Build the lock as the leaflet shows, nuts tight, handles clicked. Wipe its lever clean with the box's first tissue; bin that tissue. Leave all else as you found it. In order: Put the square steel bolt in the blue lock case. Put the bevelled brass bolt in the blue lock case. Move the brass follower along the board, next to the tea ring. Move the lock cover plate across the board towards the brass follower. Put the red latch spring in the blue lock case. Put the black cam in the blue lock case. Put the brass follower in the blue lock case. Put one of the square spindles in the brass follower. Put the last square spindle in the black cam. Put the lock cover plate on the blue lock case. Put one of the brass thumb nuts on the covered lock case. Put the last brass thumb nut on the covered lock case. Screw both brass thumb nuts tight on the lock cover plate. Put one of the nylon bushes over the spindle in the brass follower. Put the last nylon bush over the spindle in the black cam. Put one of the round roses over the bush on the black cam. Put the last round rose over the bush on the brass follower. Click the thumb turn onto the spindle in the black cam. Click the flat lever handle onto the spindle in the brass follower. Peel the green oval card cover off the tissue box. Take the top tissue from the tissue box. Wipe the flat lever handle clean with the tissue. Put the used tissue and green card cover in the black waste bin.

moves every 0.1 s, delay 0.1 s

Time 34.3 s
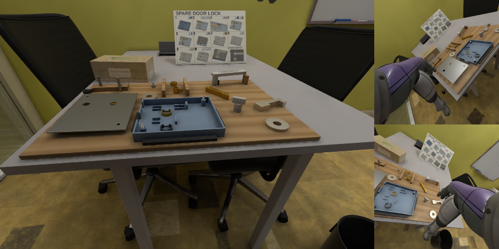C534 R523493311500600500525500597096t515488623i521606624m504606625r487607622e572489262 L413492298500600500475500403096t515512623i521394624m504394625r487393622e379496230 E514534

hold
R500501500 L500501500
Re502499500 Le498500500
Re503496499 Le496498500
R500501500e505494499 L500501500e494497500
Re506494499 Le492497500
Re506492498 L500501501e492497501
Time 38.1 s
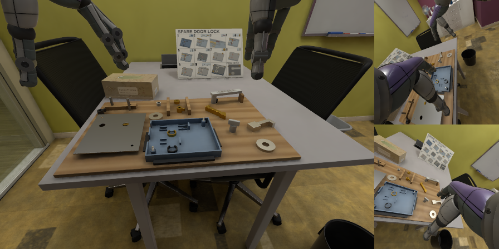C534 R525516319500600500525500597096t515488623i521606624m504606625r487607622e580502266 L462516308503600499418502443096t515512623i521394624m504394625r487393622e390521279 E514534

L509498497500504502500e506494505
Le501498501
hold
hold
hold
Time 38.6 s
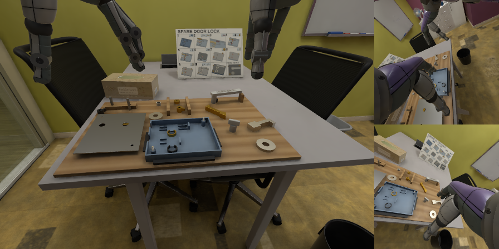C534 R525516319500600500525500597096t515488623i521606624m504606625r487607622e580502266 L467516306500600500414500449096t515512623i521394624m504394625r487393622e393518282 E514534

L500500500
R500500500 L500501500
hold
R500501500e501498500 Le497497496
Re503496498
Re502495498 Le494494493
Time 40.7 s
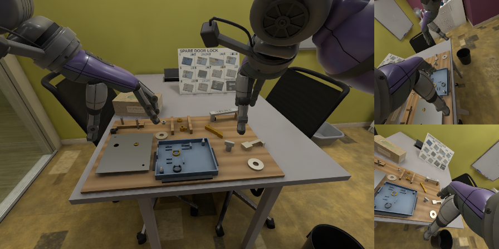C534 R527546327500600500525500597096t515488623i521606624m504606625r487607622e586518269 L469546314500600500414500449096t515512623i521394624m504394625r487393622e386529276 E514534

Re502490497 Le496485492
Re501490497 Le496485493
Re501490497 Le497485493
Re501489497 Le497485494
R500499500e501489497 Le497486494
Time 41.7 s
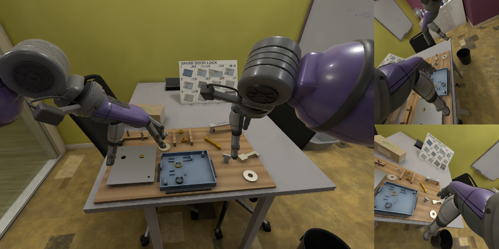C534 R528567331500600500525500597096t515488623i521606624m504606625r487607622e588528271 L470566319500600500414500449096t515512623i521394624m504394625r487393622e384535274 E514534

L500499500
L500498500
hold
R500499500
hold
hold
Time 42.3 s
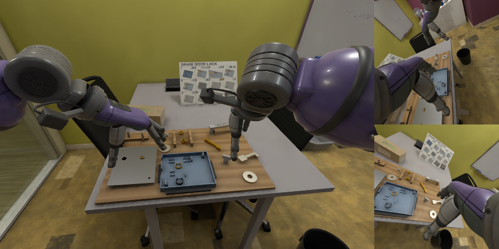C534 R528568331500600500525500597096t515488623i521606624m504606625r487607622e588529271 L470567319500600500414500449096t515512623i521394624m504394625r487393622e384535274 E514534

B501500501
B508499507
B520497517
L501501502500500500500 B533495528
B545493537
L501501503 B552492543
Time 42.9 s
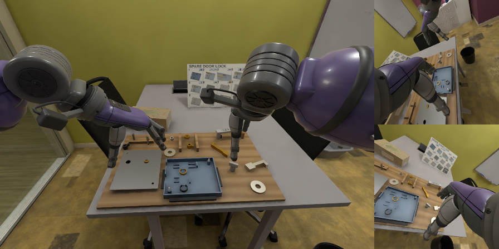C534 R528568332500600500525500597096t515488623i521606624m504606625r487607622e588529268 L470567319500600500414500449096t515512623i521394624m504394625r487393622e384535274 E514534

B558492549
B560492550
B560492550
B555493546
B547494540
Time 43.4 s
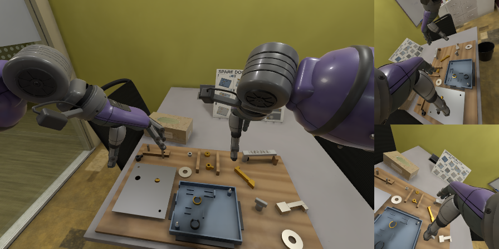C534 R528568331500600500525500597096t515488623i521606624m504606625r487607622e588528266 L470567319500600500414500449096t515512623i521394624m504394625r487393622e383535273 E514534

B538495533
B526496523
B513498512
hold
hold
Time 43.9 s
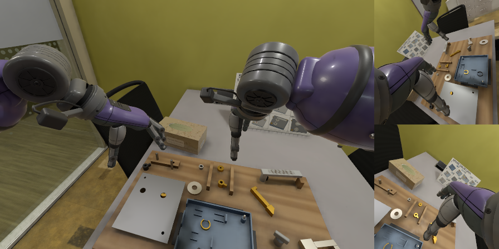C534 R528568331500600500525500597096t515488623i521606624m504606625r487607622e588528270 L470567319500600499414500449096t515512623i521394624m504394625r487393622e384535274 E514534

hold
hold
hold
hold
hold
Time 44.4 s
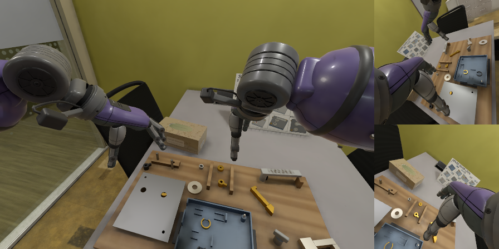C534 R528568331500600500525500597096t515488623i521606624m504606625r487607622e588529271 L470567319500600500414500449096t515512623i521394624m504394625r487393622e384535274 E514534

E498503
E487522
E470550
E455577
E450586
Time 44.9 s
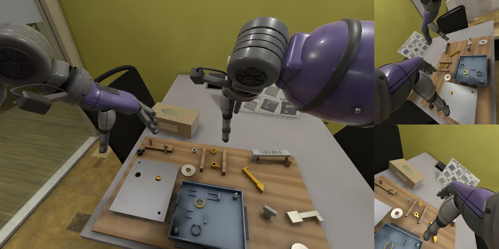C541 R520565335500600500517500598096t515488623i521606624m504606625r487607622e585526279 L463564317500600500418500443096t515512623i521394624m504394625r487393622e381532267 E510541

E458572
hold
hold
hold
hold
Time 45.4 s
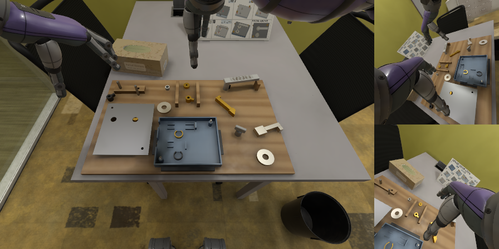C558 R501558341500600500500500600096t515488623i521606624m504606625r487607622e575519297 L448558314500600500429500429096t515512623i521394624m504394625r487393622e376526250 E500558

hold
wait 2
R506500497500497500500 L502500498
R513500492500494500500 L503500496
R525500485500488500500
R537499479500483500500
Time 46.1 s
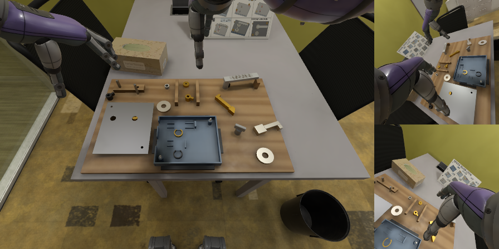C558 R505558338500600500493500600096t515488623i521606624m504606625r487607622e578520295 L448558313500600500429500429096t515512623i521394624m504394625r487393622e376526249 E500558

R547499474500478500500
R552500470499475500500e561505449
R553499468499474500500e556503441
R553498468500474500500e550504435
R548499472500477500500
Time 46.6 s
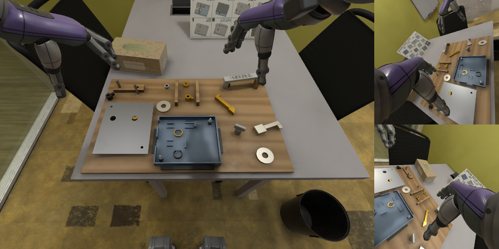C558 R532558323500600500451500587096t515488623i521606624m504606625r487607622e608523272 L448558313500600500429500429096t515512623i521394624m504394625r487393622e375526249 E500558

R541500477499481500500
R529499484499486500500
R518500490499491500500 L500500500
R508500496
hold
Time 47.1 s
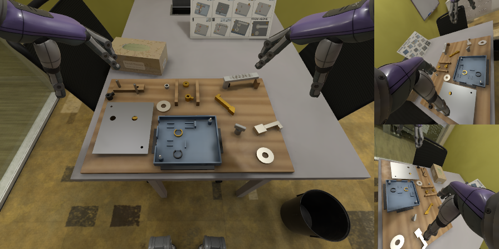C558 R548557313500600500429500570096t515488623i521606624m504606625r487607622e620524249 L448558313500600500429500429096t515512623i521394624m504394625r487393622e375526249 E500558

hold
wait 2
Ri501500500r500492501
Ri502500500m501500500r500462496
Ri502500500m502500500r502438471
Rr502448450
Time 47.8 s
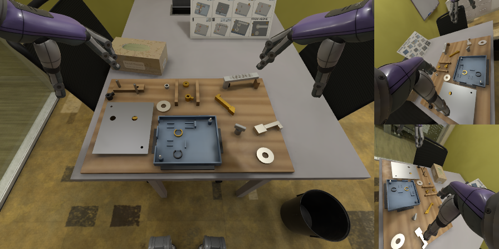C558 R549557313500600500429500571096t515488623i522605624m504606625r487591623e621524248 L449557313500600500429500429096t515512623i521394624m504394625r487393622e375526249 E500558

Rr503475455
Rr501496475
hold
Rr500501496
R501503501t500505501i500491501m500494500
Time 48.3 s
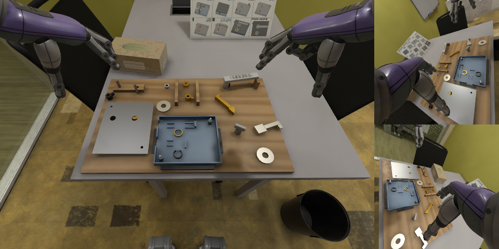C558 R548557313500600500429500571096t515488623i523606624m506606625r490540568e621524248 L449557313500600500429500429096t515512623i521394624m504394625r487393622e375526249 E500558

R503508501500502500500t500511501i500486501m500489500
R507518503500505500500t500511501i501487500m500488500
R511529505500507500500t500513500i501489500m500488500
R515537506500510500500t500512500i500488500m500488500
R517544507500512500500t500512500i500487500m500488500
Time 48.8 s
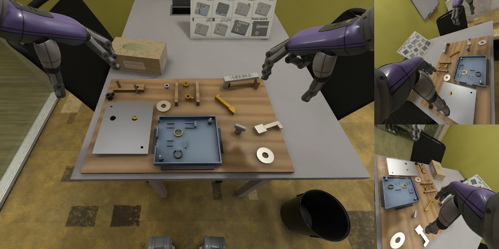C558 R551565315500600500434500575075t515501624i524589625m506592625r490540566e621526246 L449557313500600500429500429096t515512623i521394624m504394625r487393622e376526249 E500558

R519547508500513500500t500512500i500488500m500488500
R519548509501513500500t500511500i500490500m500488500
R519549508501513500500t500510500i500495500m500490500
R519548508500513500500t500502500i500497500m501495500
R516543507500511500500t500503500m501497500e498507505
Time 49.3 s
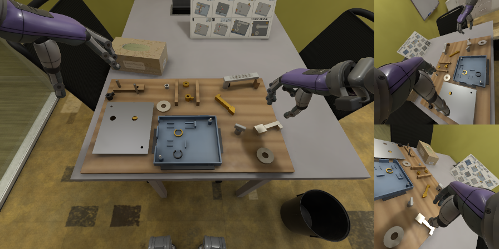C558 R561591319500600500454500589038t515519624i524571625m506573625r490540566e622531242 L449557313500600500429500429096t515512623i521394624m504394625r487393622e375526249 E500558

R512539506500509499500i500498500
R508529504501505499500t501516497i499492499m499492498r500500498
R504521501501502500500t500501500i500499500m500499500r500500499
R501512500t500498500i500502500m500502500
Rr500500501
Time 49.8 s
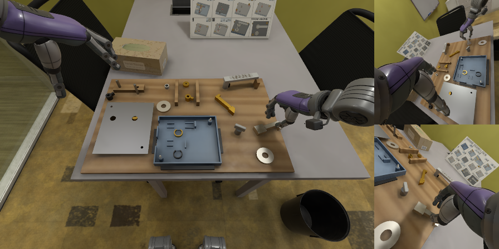C558 R567610321500600500466500594022t516529623i523566625m506567624r490540565e621535245 L449558313500600500429500429096t515512623i521394624m504394625r487393622e375526249 E500558

Ri500502500
hold
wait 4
R500503502
R499507503499501500500
R499513502
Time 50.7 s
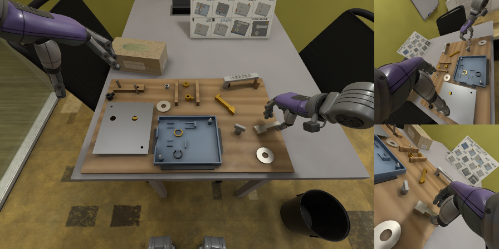C558 R567611322500600500466500594032t515523624i524570625m506571625r490540566e621536245 L449558313500600500429500429096t515512623i521394624m504394625r487393622e375526249 E500558

R499516502t500502500i500498500m500498500
R499514501t500504500i500496500m500496500
R500509500i500496500m500496500
R500504500t500503500i500495500m500496500
Rt500503500i500495500m500496500
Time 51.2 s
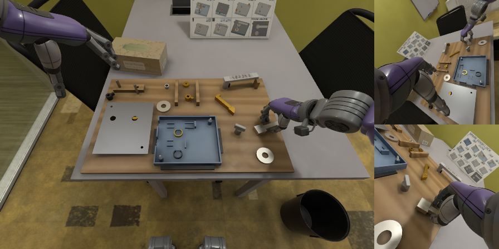C558 R567618323500600499467501594026t515526624i524567625m506567625r490540566e619539248 L449558313500600500429500429096t515512623i521394624m504394625r487393622e375526249 E500558

Ri500495500m500496500
Rt500503500i500495500m500495500
Rt500503500i500495500m500495500
Rt500503500i500495500m500495500
Rt499504500i500495500m500495500
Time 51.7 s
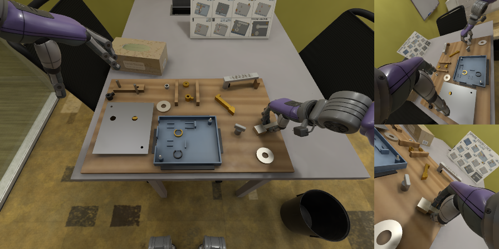C558 R567618323500600499467501594015t516530624i524559625m506560625r490540566e619539248 L449558313500600500429500429096t515512623i521394624m504394625r487393622e375526249 E500558

Rt499499500i500499500m500495500
Rt500505499i499497499m500498499
Rt502518494i498492496m499494496r500500498
R500500500t503529489i497487495m499490494r500500497
R500494500t504530487i497485494m499487493r500500497
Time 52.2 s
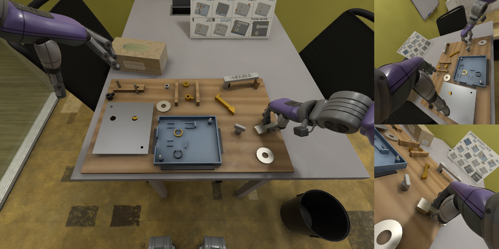C558 R567618322500600499467501594009t515532624i523556625m506557625r490540565e619539248 L449558313500600500429500429096t515512623i521394624m504394625r487393622e375526249 E500558

R499485500r500500497
R495473500i497484493m499486493r500500497
R488466498500501500500r500500497
R472475494500504500500t503528488r500500497
R456488491500506500500e491507522
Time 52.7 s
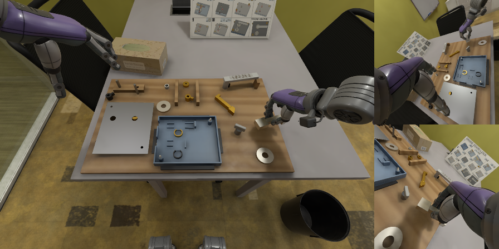C558 R563607322500600500469500595008t516533624i522556626m507556625r490541560e620536246 L448558313500600500429500429096t515512623i521394624m504394625r487393622e375526249 E500558

R448495490500506500500i498483493r500501497e486513531
R445498490500506500500e480519537
R445500489500506500500e473523540
R444499489500507500500r500501499e467524542
R444500489500507500500e460525542
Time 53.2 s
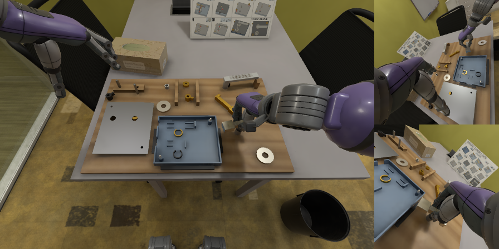C558 R534605316500600500480500598008t516533624i522556626m507556625r490542557e611544263 L448558313500600500429500429096t515512623i521394624m504394625r487393622e375526249 E500558

R444500489499506500500e454525541
R445500489499506500500e448524538
R445500489500507500500e444522533
R445500489500507500500e440519528
R447500489500506500500e440517521
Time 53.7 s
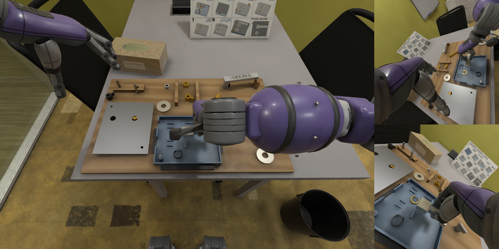C558 R504605310500600499493501600008t516533624i522556626m507556625r490542556e585557284 L449558313500600500429500429096t515512623i521394624m504394625r487393622e375526249 E500558

R456505491500505500500e450515512
R468511493500503501500e464513504
R483514496500502501500e481510499
R495513499
R499508500
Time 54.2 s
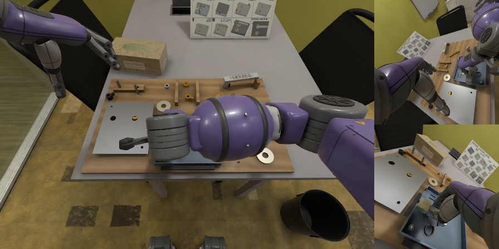C558 R486610306500600499501501600008t516533624i522556626m507556625r490542556e562565290 L449558313500600500429500429096t515512623i521394624m504394625r487393622e376526249 E500558

R500503500
hold
hold
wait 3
R501499499501499502500
R501498499501498505500
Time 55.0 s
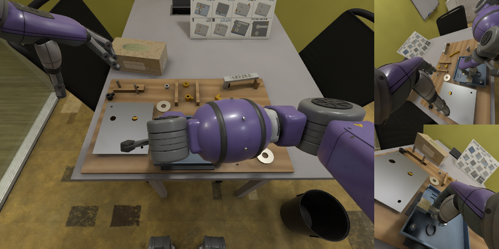C558 R486612306499600499500501600008t516533624i522556626m507556625r490542556e562566289 L449558313500600500429500429096t515512623i521394624m504394625r487393622e375526249 E500558

R501499499501498505500
R500501499501499503500
R500501499500499502500
hold
hold
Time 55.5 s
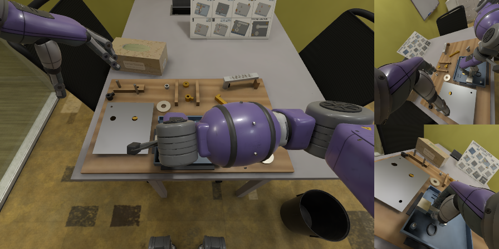C558 R486612306493600500497499600008t516533624i522556626m507556625r490542556e566567288 L448558313500600500429500429096t515512623i521394624m504394625r487393622e375526249 E500558

hold
R499500501501500500500
R499500501502500499500
R499500501503500499500t502528488i498484493r500501500
R499501501
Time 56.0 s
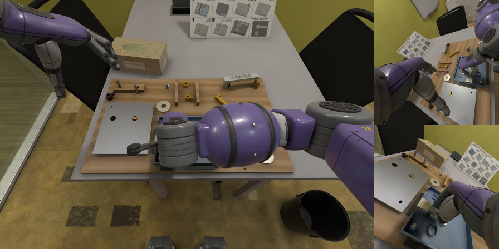C558 R486612306493600502497497600008t516533624i522556626m507556625r490542556e565567288 L448558313500600500429500429096t515512623i521394624m504394625r487393622e375526249 E500558

R500501501501500500500
R500501501
R500501501
R500501501
R500501500
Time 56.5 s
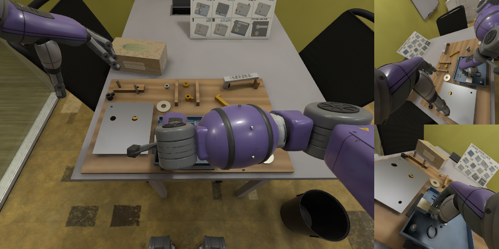C558 R485613307493600504497496600008t515533624i523556626m507556625r490543556e565567288 L449558313500600500429500429096t515512623i521394624m504394625r487393622e375526249 E500558

R500502499
hold
hold
hold
R500503500
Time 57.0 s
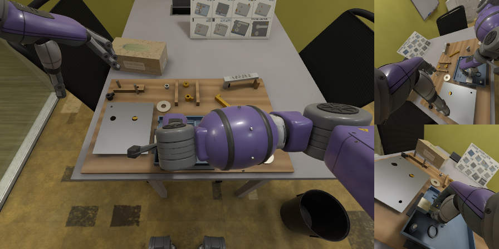C558 R485613307493600504497496600008t515533624i523556626m507557625r490543556e565568287 L449558313500600500429500429096t515512623i521394624m504394625r487393622e375526249 E500558

R500506500
R501507500
R501507500i497485494m498484491
R500505500
hold
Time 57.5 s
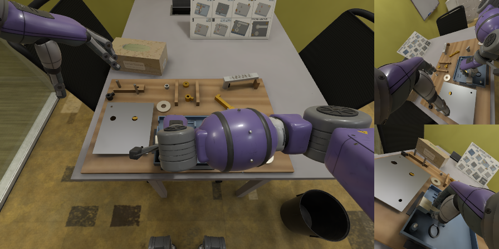C558 R485616307493600504497495600008t515533624i523556626m510557625r490543556e565569287 L448558313500600500429500429096t515512623i521394624m504394625r487393622e375526250 E500558

Rt503528488m495483490
hold
R500504499
R500501499t505528488m500485492e499498502
R501498499e499496503
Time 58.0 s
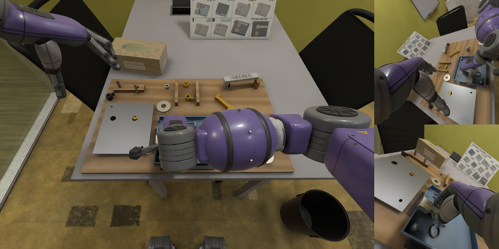C558 R485615307493600504497496600008t513534623i523556626m504557625r490543556e565569287 L449558313500600500429500429096t515512623i521394624m504394625r487393622e375526250 E500558

R500493500
R500490500
R499492500
R500495500
R500497500
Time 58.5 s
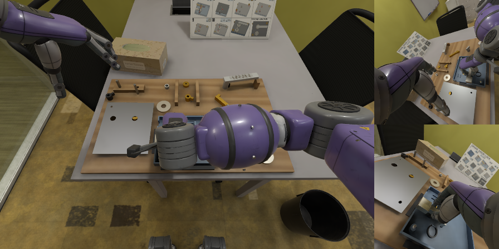C558 R485612307493600504497496600008t514534624i523556626m505557625r490543556e565567288 L448558313500600500429500429096t515512623i521394624m504394625r487393622e375526249 E500558

hold
hold
hold
R499499501501501498500
R499498500502502496500
R499498500502502494500
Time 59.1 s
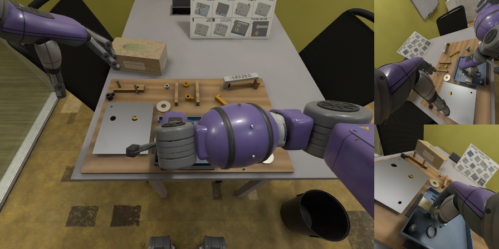C558 R485612307495600505498495600008t514534624i523556626m505557625r490543556e564567288 L448558313500600500429500429096t515512623i521394624m504394625r487393622e375526249 E500558

R498498500502502493500
R499499500502502494500
R499501500
R500501500501500499500
hold
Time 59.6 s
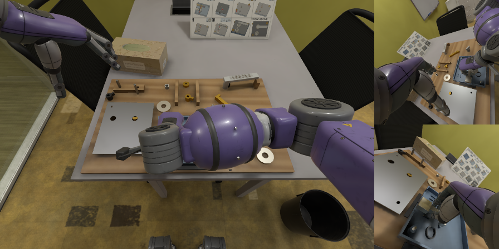C558 R485612307504600508500492600008t515534624i523556626m505557625r490543556e558567290 L449558313500600500429500429096t515512623i521394624m504394625r487393622e376526249 E500558

hold
hold
R500500499
R500501498500499501500
hold
R500501500t505527489i497484493
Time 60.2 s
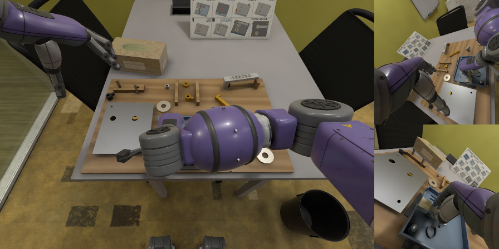C558 R485612307504600509499491600008t515534624i523556626m505557625r490543556e558567289 L449558313500600500429500429096t515512623i521394624m504394625r487393622e375526249 E500558

R500501501
R501501501
R500501500t503528489i498483492m500487493
R500502499
hold
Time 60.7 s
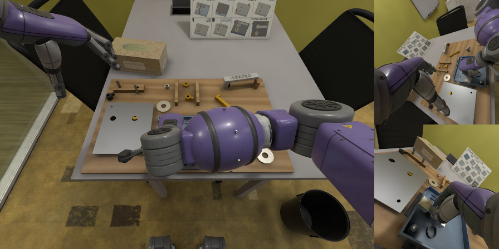C558 R485613307504600509499491600008t516533624i521556626m506555625r490543556e559567289 L448558313500600500429500429096t515512623i521394624m504394625r487393622e375526249 E500558

hold
hold
R500503500
R500506500
R500507500e500500500
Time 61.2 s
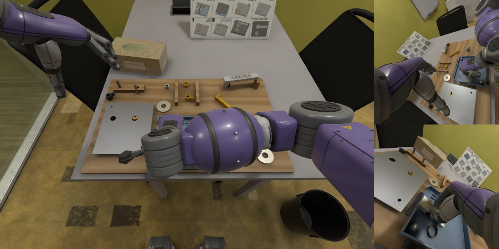C558 R485614307504600509499491600008t516532624i521556625m507555625r490543556e559568289 L448558313500600500429500429096t515512623i521394624m504394625r487393622e375526249 E500558

R500507500t502529487i499484493
R500506500
hold
Rt502529488i498485494
hold
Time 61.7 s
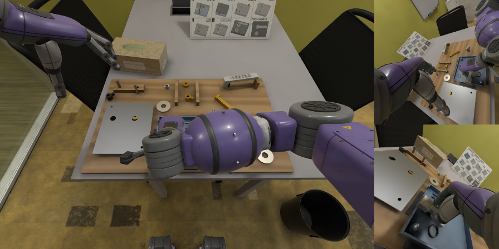C558 R485615307503600509500491600008t516533624i523556625m507555625r490543556e559568289 L448558313500600500429500429096t515512623i521394624m504394625r487393622e375526250 E500558

R499504499
R499497500i497487494m498486492
R500492499
R500490500i496487495m499487493
R500489500m501489495
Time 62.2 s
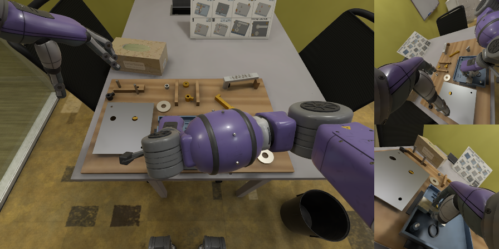C558 R485615307504600509499491600008t515532624i525555625m504555624r490543556e559568289 L448558313500600500429500429096t515512623i521394624m504394625r487393622e375526249 E500558

R500491500
R500495500i497486494m501489494
hold
Rt502528488i497485493m500487493
hold
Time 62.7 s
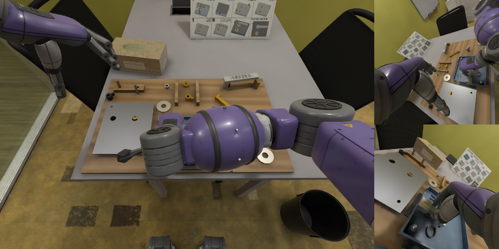C558 R485612307504600509499491600008t515533624i524556626m505556625r490543556e559567289 L449558313500600500429500429096t515512623i521394624m504394625r487393622e375526249 E500558

hold
R500499501499499499500
R499500501498498497500
R499501501498498497500
R499501501
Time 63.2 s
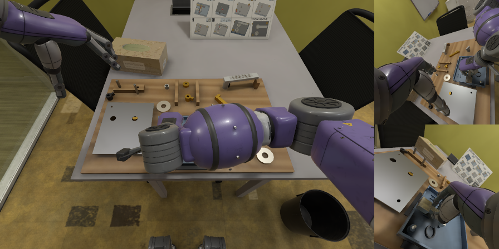C558 R485612307507600507497493600008t514533624i525556625m504556625r490543556e558567290 L448558313500600500429500429096t515512623i521394624m504394625r487393622e375526249 E500558

R500501501499500499500
hold
hold
R500500500
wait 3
R500500499
hold
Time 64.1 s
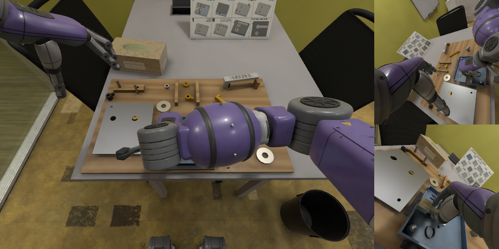C558 R485613307508599506497494600008t514533624i525556625m504556625r490543556e557566290 L449558313500600500429500429096t515512623i521394624m504394625r487393622e375526249 E500558

hold
hold
R500500500
R500501500
hold
hold
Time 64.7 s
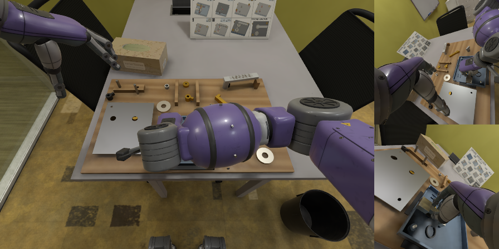C558 R485613307508600506497494600008t514533624i525555625m504556625r490543556e557567290 L449558313500600500429500429096t515512623i521394624m504394625r487393622e375526249 E500558

R500500500
Rt504528488i496485493
hold
hold
R500503500
R500506500
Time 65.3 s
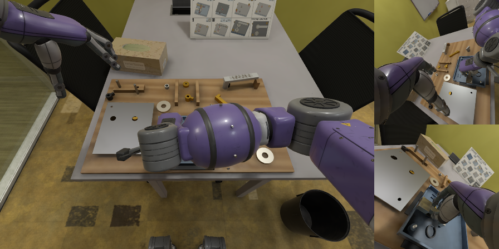C558 R485613307508600506497494600008t514533624i525555625m504556625r490543556e557567290 L449558313500600500429500429096t515512623i521394624m504394625r487393622e375526249 E500558

R500507500e501500500
R500507500
R500505500
hold
Ri495485494m501485492
